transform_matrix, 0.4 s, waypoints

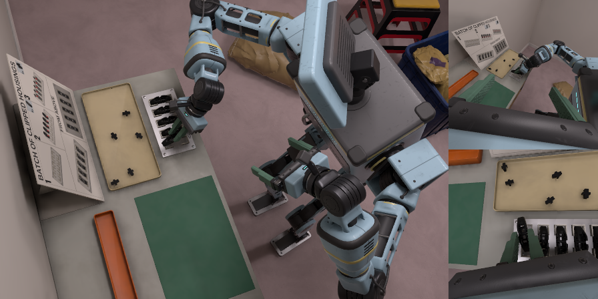R 492 -245 76, 51 3 -86, 6 -100 0, 19. L 414 79 458, 15 -83 -54, -98 -19 2, 110. Base. Camera 891 389 1515, -32 -32 -89, -86 49 13
right matrix: 0.857 0.061 0.511 0.492 0.052 -0.998 0.032 -0.245 0.512 -0.001 -0.859 0.076; gripper: 0.019
left matrix: 0.123 -0.981 0.148 0.414 -0.530 -0.191 -0.826 0.079 0.839 0.023 -0.544 0.458; gripper: 0.110
base: 0.000 0.000 0.000

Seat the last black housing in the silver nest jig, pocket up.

right matrix: 0.846 -0.165 0.508 0.475 -0.142 -0.986 -0.083 -0.244 0.515 -0.002 -0.857 0.053; gripper: 0.009
left matrix: 0.123 -0.981 0.148 0.414 -0.530 -0.191 -0.826 0.079 0.839 0.023 -0.543 0.458
